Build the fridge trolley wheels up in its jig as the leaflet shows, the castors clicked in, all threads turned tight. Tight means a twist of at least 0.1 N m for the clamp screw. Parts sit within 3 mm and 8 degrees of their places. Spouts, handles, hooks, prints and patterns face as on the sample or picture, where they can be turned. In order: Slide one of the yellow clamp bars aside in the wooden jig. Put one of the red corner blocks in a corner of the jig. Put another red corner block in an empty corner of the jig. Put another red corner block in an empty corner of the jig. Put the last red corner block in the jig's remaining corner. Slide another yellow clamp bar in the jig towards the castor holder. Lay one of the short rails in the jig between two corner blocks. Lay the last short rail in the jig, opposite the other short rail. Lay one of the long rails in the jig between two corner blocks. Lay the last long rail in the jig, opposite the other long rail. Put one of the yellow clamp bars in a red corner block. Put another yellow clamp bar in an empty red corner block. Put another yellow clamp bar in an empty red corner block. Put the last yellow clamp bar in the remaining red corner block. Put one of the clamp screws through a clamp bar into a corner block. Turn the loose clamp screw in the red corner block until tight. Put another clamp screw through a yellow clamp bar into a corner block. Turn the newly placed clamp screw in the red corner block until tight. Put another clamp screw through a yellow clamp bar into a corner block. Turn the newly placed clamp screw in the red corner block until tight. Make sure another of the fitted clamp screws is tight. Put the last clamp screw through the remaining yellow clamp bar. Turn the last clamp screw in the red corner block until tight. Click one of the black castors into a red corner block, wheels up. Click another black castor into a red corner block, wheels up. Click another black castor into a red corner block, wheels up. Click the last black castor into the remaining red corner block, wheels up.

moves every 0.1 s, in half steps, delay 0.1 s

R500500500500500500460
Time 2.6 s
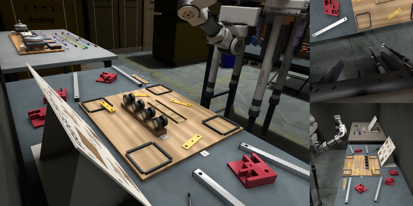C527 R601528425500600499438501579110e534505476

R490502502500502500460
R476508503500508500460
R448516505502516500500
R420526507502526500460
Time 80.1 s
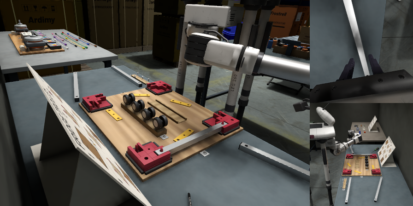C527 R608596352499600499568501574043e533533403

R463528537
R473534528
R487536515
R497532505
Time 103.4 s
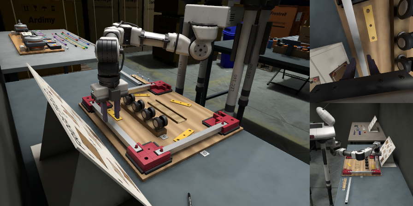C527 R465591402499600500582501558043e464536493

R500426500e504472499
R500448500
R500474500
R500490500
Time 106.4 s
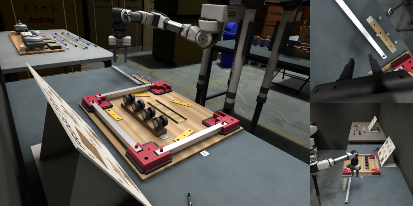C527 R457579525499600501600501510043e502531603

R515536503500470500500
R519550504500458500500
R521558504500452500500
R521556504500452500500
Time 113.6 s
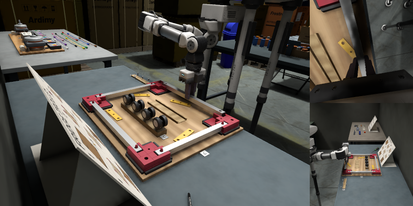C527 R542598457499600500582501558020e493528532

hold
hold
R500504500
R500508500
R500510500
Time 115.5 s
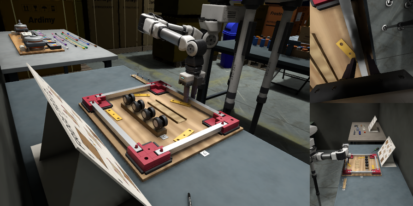C527 R542600457499600500581501558033e493530532

R485466495500492498500
R467466489500484500500
R438478478500470500500
R418492468500456500500
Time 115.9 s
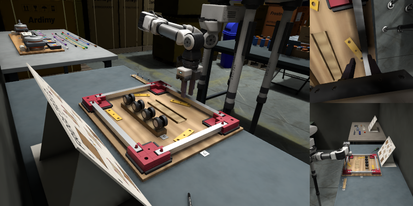C527 R535593454499600500574501568038e492528534

R411504468500454500500
R423514474500460500500
R449518482500472500500
R473520489500484502500
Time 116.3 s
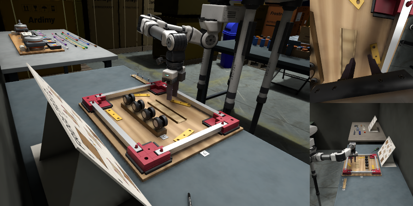C527 R519596449500600500552500586038e491533535

R489512496
hold
R500500500
hold
hold
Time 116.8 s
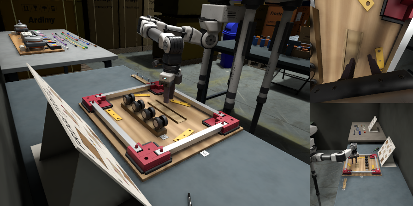C527 R518597448499600500549501587038e491533534

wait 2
R509504514
R519508531
R529514551
R537520560
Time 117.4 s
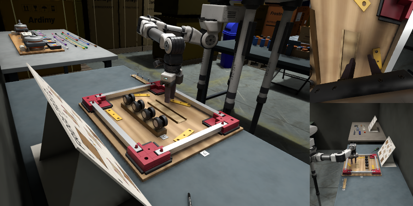C527 R520598452499600500549501587038e490533539

R528524547500500498500
R516522527
R506520509
R502516502500500500500
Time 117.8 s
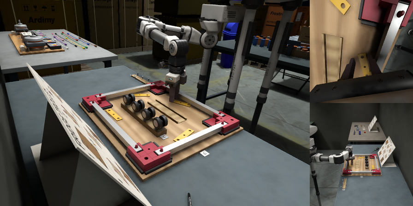C527 R525603461499600500549501587038e489535543

hold
R500504500
R500504500500500500463
hold
hold
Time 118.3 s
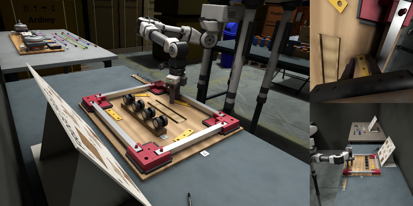C527 R525604461499600500549501587037e489535543

hold
hold
hold
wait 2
R496500499
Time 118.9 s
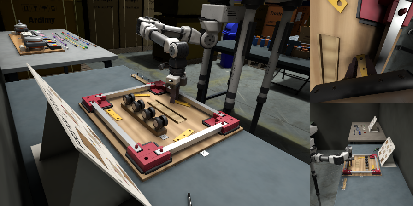C527 R525604461499600500549501587024e489535543

R493498495
R491496494
R490496492
R488498492
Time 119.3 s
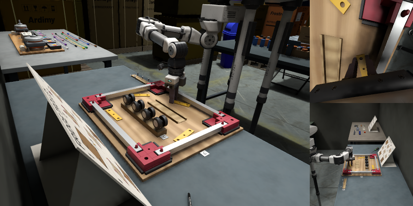C527 R524604460499600500549501587024e489535543

R488500492
R492500493
R498498498
R500486500
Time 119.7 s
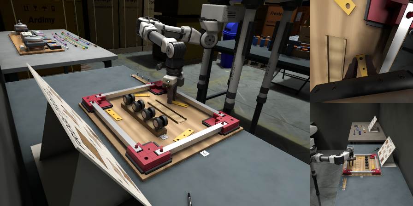C527 R522604458499600500549501587024e489536543

R497470505
R490450519
R477438538500496500500
R462450563500492500500
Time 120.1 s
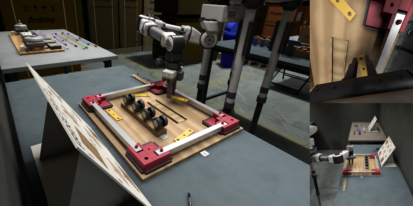C527 R520594462499600499548501587024e489531548

R450472584500488500500
R444488594502478500500
R444492594502470500500
R449494587502468500500
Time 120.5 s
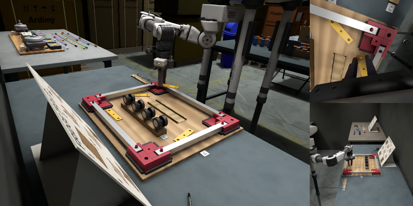C527 R508590481499600500535501594024e490530570

R455494575500470500500
R467496554500476500500
R478498533500484500500
R491500516502492500500
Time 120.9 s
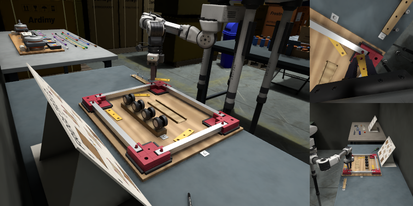C527 R500589494499600499517501598024e494532584

R497500505
hold
hold
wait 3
R500510500
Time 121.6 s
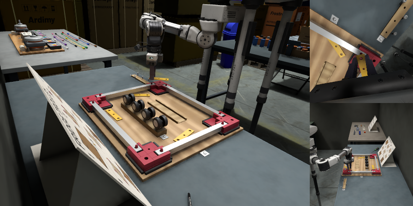C527 R500589494499600500516500599024e494532585

R502518500
R502518500
R502514500
R500510500
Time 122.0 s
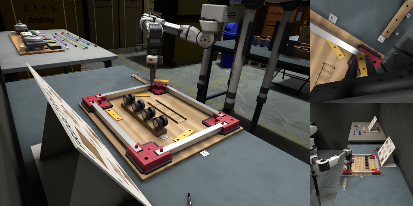C527 R500593494499600500517500599024e493534584

R500508500
R500510500
R500512500
R500514500
